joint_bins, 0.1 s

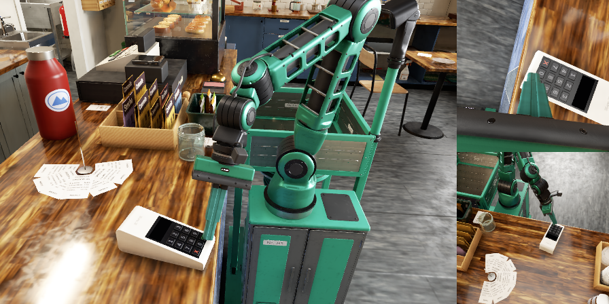R joints 97 -13 48 130 -24 31 143, 650 -306 47, 41 -17 -90, 8 -97 22, 0. Camera 1213 -257 587, -86 -2 -50, -5 100 4

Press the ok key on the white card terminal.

128 129 129 129 129 127 127 0
